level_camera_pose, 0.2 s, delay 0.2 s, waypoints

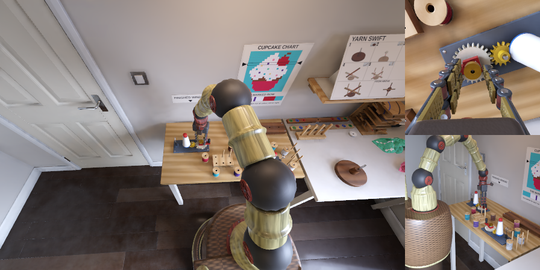R -7 903 584, 0 100 1, -97 0 25, 37. Base. Camera 977, 0 82 57, 100 0 0
R498726396500600501403500525037 B500500500

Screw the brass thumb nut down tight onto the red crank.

R498726396500600500402500518018
